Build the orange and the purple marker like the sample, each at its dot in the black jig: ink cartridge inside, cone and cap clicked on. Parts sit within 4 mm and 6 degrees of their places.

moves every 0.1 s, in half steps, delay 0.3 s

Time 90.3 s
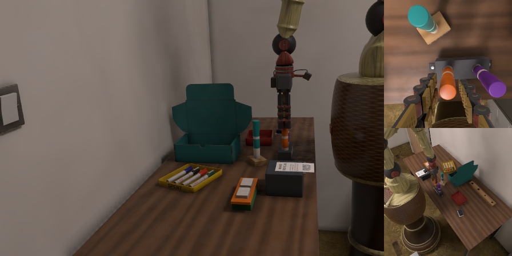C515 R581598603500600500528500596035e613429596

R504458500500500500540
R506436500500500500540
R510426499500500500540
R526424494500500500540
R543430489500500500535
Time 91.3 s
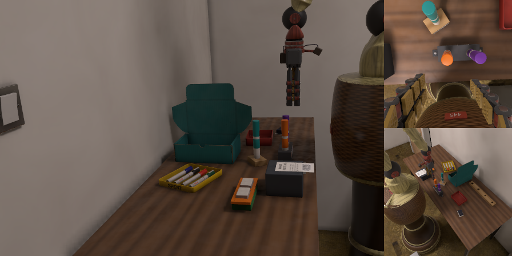C515 R592576600499600501528500596077e640414590

R506498500
hold
hold
hold
hold
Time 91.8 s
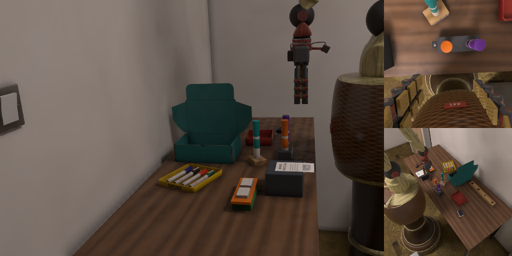C515 R596575599500600500528500596081e643413589

hold
hold
hold
hold
hold
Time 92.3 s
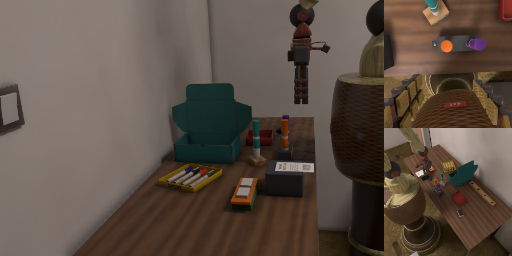C515 R596575599500600500528500596081e643413589

hold
hold
hold
hold
hold
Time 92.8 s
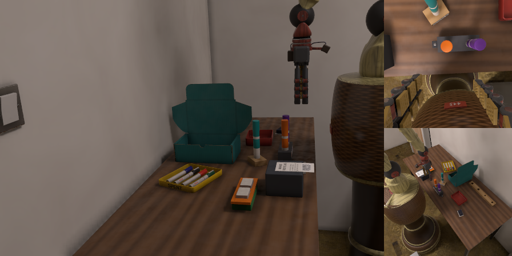C515 R596575599500600500528500596081e643413589

done
